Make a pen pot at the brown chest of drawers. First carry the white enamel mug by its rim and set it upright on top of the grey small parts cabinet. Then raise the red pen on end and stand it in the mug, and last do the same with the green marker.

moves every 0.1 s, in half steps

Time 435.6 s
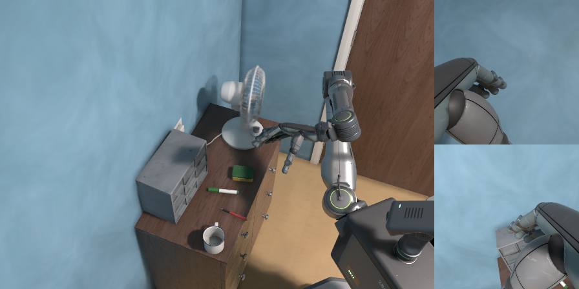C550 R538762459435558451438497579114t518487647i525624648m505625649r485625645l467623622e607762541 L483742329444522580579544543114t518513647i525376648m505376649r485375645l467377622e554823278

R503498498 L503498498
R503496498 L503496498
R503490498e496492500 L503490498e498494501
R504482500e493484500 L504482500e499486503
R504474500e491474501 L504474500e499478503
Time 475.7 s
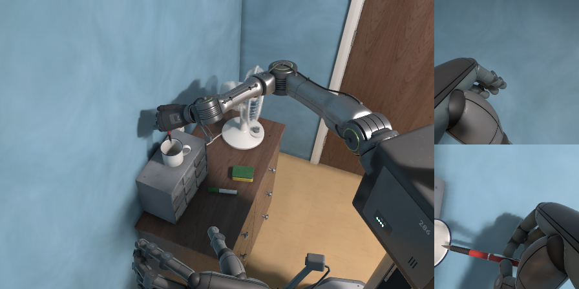C550 R448783517471565570407498463000t522542628i523564630m508553577r488550568l474549562e557752540 L482655330444522580579543543114t518513647i525376648m505376649r485375645l467377622e554736278

R504514500
R504534502
R503554505
R501560509
R498560513
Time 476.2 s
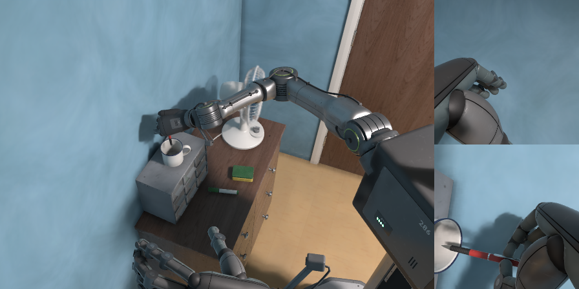C550 R448791518471566570407498463000t522542628i523564630m508553577r488550568l474549562e558760539 L482655330444522580579543543114t518513647i525376648m505376649r485375645l467377622e554736278

R497554514
R497548514
R498540513
R498534513
R499528510
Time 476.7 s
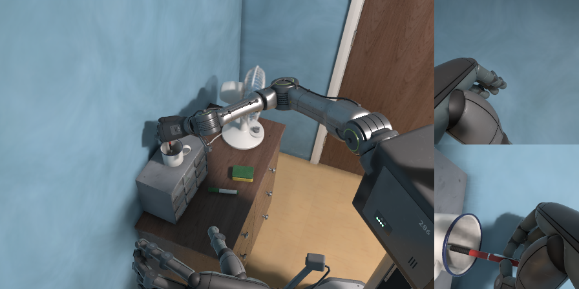C550 R447802521471566570407498463000t522542628i523564630m508553577r488550568l474549562e560768536 L482655330444522580579543543114t518513647i525376648m505376649r485375645l467377622e554736278

R501524506
R501516502t500503499i500498499r500500501
R503508501t500501500i500499500r500500501
R503502498t500499500i500501500r500500499
R505498497r500500499
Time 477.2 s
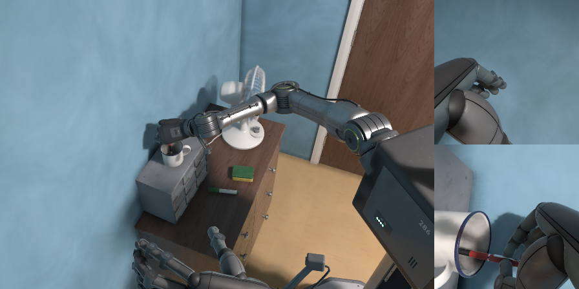C550 R446807522471565570407498463000t521542628i522565630m508553577r488550569l474549563e561771535 L482655330444522580579543543114t518513647i525376648m505376649r485375645l467377622e554736278

Rt500499500i500501500
Rt500498500i500501500
Rt500496500i499506500m500499504r500499502l500499502
Rt500493500i499510499m500500507r500500504l500498505
Ri499509500m500500507r500499504l500499504
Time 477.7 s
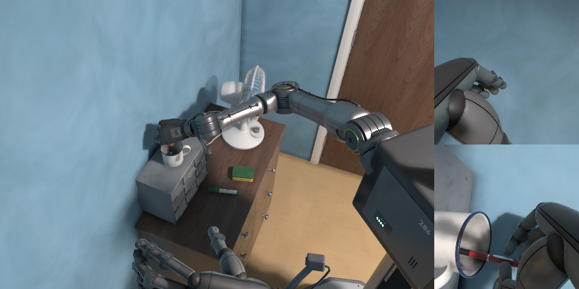C550 R446807522471565570407498463006t521537628i522571630m508552581r488549571l474547565e561772535 L482655330444522580579543543114t518513647i525376648m505376649r485375645l467377622e554736278

Rt499498500m499500506l500500504
R505496497t499499500i499502500m499499504r500500502l501500502
R509490485t499496500i499505500m500500503r500500502l501500502
R516484469t499495500i499506500r500500502l501500502
R524472448r500500502
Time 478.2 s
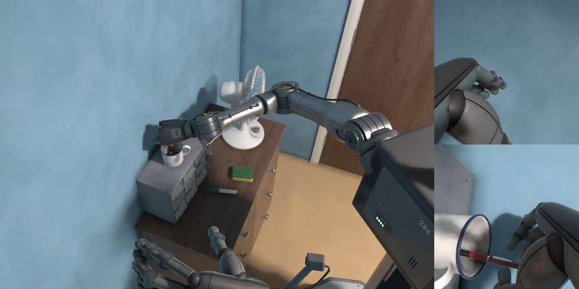C550 R447806520471565570407498463015t520532628i521579630m507552588r488549574l474547569e561772535 L482655330444522580579543543114t518513647i525376648m505376649r485375645l467377622e554736278

R535462434498502501500r500500502
R558470429486510504500r500500502l500499501
R582486435471520506500r500500502
R596514450456530506500r500499502
R599534470449534505500
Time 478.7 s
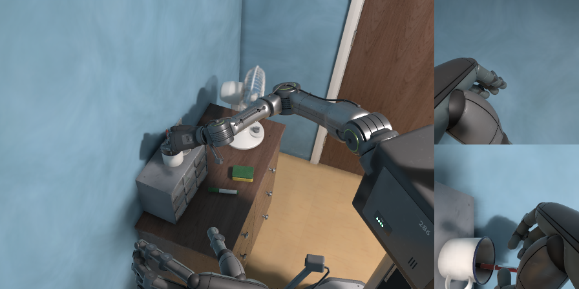C550 R460803505474574562404490473019t520530628i520582630m508552588r488549578l474546571e564772536 L482655329444522580579543543114t518513647i525376648m505376649r485375645l467377622e554736278

R590550487444538504500
R582560496443538502500
R573564504443540499500
R567566510445540498500
R563566515449542501500
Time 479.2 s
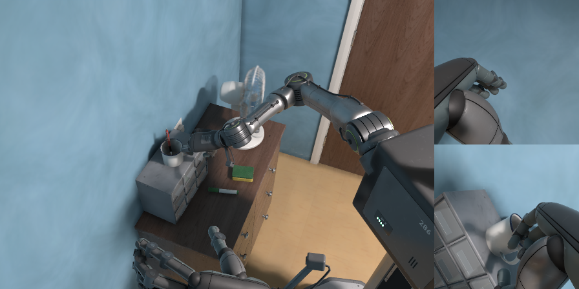C550 R478817503486594531402483508019t520530628i520582630m508552588r488548578l474546571e576767543 L482655330444522580579543543114t518513647i525376648m505376649r485375645l467377622e554736278

R560566517452546501500
R557564521457550503500
R555564520461554505500
R553566521465556508500
R550570521469558510500
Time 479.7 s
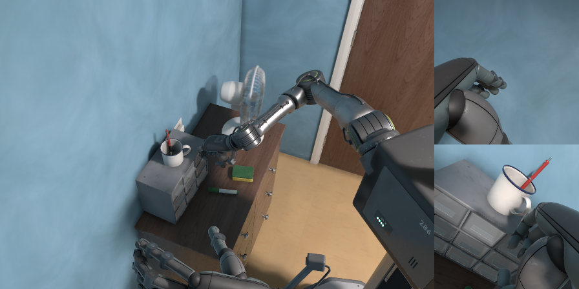C550 R491833506489599503414489549019t520530628i520582630m508552588r488548578l474546571e588770545 L483655330444522580579543543114t518513647i525376648m505376649r485375645l467377622e554736278

R549574519472558512500
R550576516476560515500
R547578511481562514500
R545580508483562515500
R542580503487564513500
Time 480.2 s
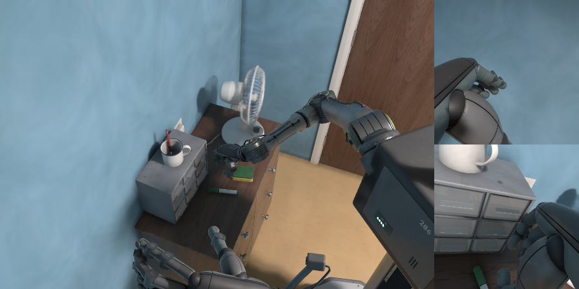C550 R500848509478597492443494582019t520530628i520582630m508552588r488548578l474546571e601789535 L483655330444522580579543543114t518513647i525376648m505376649r485375645l467377622e554736278

R540578501489564513500
R537574499491564512500
R536574497493564511500
R531574497494560509500
R526572493495554508500
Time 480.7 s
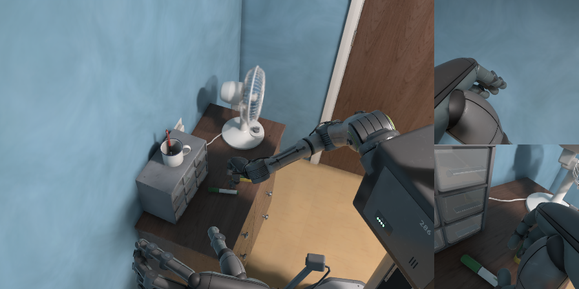C550 R508867509465594499493499600019t520530628i520582630m508552588r488548578l474546571e607809517 L482655329444522580579543543114t518513647i525376648m505376649r485375645l467377622e554736278

R520568495499540506500
R513558494500526504500
R508538498
hold
hold
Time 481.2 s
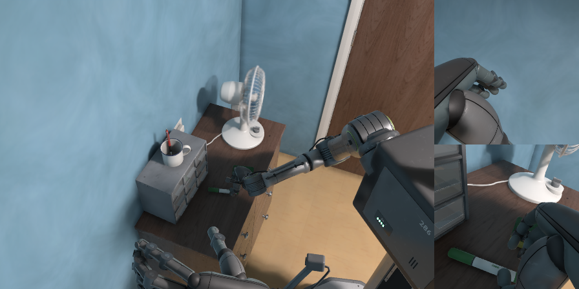C550 R510879509462593505513500599019t520530628i520582630m508552588r488548578l474546571e607816506 L482655329444522580579543543114t518513647i525376648m505376649r485375645l467377622e554736278

hold
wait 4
R500498500
hold
hold
hold
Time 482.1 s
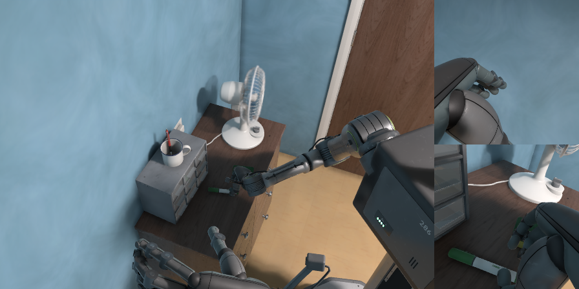C550 R510879509462593505513500599019t520530628i520582630m508552588r488548578l474546571e607816506 L482655330444522580579543543114t518513647i525376648m505376649r485375645l467377622e554736278

R503514501
R504532500
R504546500499500498500
R504546500
R502542499
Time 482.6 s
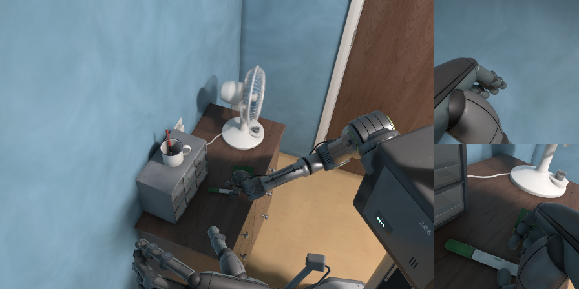C550 R510887509463593505513500599019t520530628i520582630m508552588r488548578l474546571e607818503 L482655330444522580579543543114t518513647i525376648m505376649r485375645l467377622e554736278

R503536498
R502526499
R502520499
hold
R503504498
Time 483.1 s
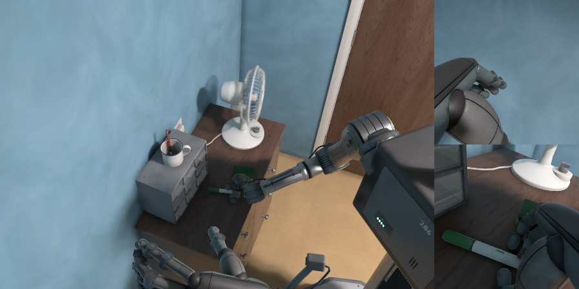C550 R510892509463593505513500599019t520530628i520582630m508552588r488548578l474546571e606820500 L482655330444522580579543543114t518513647i525376648m505376649r485375645l467377622e554736278

hold
Rt501503500i500496500
Rt501505500i501495500
Ri501495500
Ri500495500
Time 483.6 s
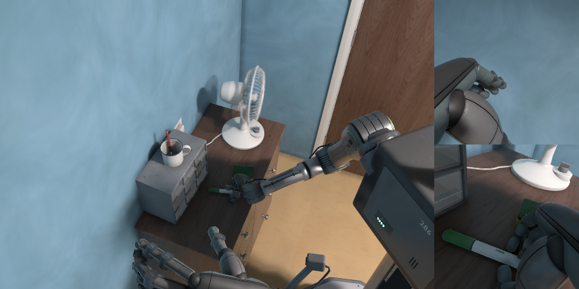C550 R510893509463593505512500599013t521534628i521578630m508552587r488548578l474546571e607820500 L482655330444522580579543543114t518513647i525376648m505376649r485375645l467377622e554736278

Ri500495500
Rt500501500i500495500
Rt500502500i501495500
Rt500503500i501495500
Rt500503500i501495500
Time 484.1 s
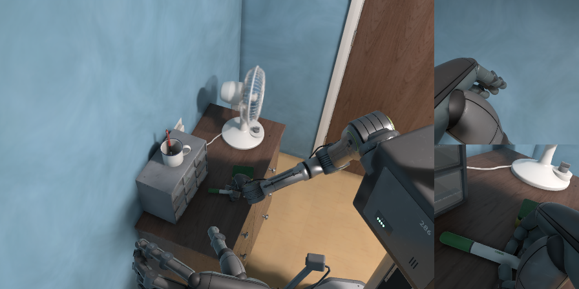C550 R510893509463593505513500599006t521537628i522570630m508552587r488548578l474546571e607820500 L482655330444522580579543543114t518513647i525376648m505376649r485375645l467377622e554736278

Rt500504500i500499499
Rt500502499i500497498r500500499
Rt501505497i501494496m500500497r500500497l501501497
Rt501508496i502491495m500500496r500500496
Rt500506497i501493497m500500496l501501497
